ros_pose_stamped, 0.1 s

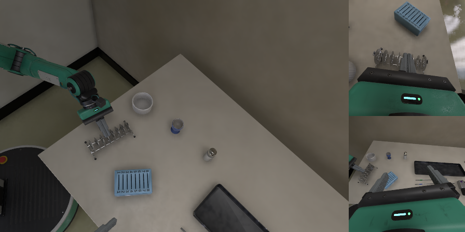R 549 -326 353, 75 48 -45, 62 -74 23, 110. L 510 49 81, 30 -65 -70, -91 -42 -1, 0. Camera 541 -312 960, 24 40 -88, 96 -20 18
right_pose: {position: {x: 0.5493, y: -0.3263, z: 0.3528}, orientation: {x: -0.778, y: -0.348, z: -0.517, w: 0.080}}
right_gripper: {position: 0.1100}
left_pose: {position: {x: 0.5098, y: 0.0490, z: 0.0806}, orientation: {x: 0.775, y: -0.499, z: 0.328, w: 0.207}}
left_gripper: {position: 0.0000}

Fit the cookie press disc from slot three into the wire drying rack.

right_pose: {position: {x: 0.5494, y: -0.3263, z: 0.3527}, orientation: {x: -0.778, y: -0.348, z: -0.517, w: 0.080}}
left_pose: {position: {x: 0.5093, y: 0.0497, z: 0.0798}, orientation: {x: 0.775, y: -0.499, z: 0.327, w: 0.207}}
left_gripper: {position: 0.0130}
